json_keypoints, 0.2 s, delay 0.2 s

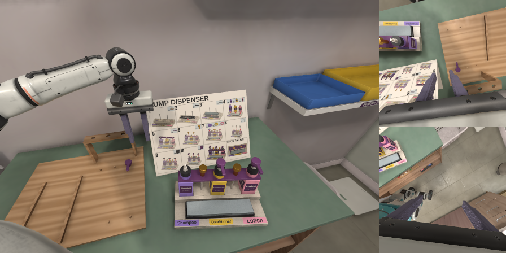R 297 -412 387, 0 0 -100, 0 -100 0, 128. L 457 385 199, 0 0 -100, -59 81 0, 42. Base. Head 26 38. Camera 148 38 585, 71 34 -62, 44 -90 0
{"right": {"points": [296.9, -412.0, 506.9, 296.9, -337.7, 387.0, 297.0, -485.7, 386.7]}, "left": {"points": [457.1, 385.3, 319.1, 438.6, 410.3, 199.1, 475.4, 360.0, 199.2]}, "base": [0.0, 0.0, 0.000], "head": [0.453, 0.663]}

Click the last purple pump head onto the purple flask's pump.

{"right": {"points": [297.0, -411.8, 506.8, 297.0, -337.7, 386.8, 297.1, -485.7, 386.7]}, "left": {"points": [447.3, 467.5, 251.9, 427.9, 492.0, 131.9, 467.2, 443.6, 131.9]}}
